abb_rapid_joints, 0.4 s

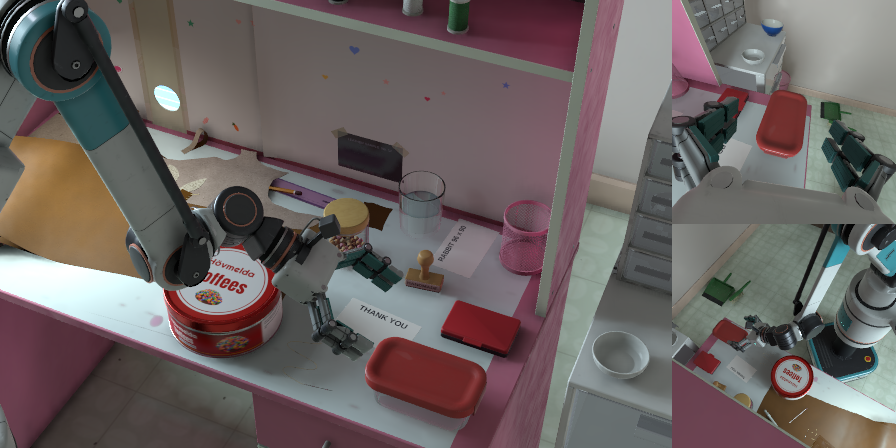R joints -18 44 165 127 -62 75, 666 26 154, 67 -52 -53, -64 -76 -7, 120. Torso joints 72. Camera 275 -935 1289, 24 70 -68, 94 -34 -2
MoveAbsJ [-18.4,43.7,164.6,127.1,-61.7,75.1], vmax, fine, tool0;
g_MoveTo 119.8;
Set_torso [71.8];

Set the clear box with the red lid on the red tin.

MoveAbsJ [-18.4,48.7,163.3,130.9,-69.6,73.5], vmax, fine, tool0;
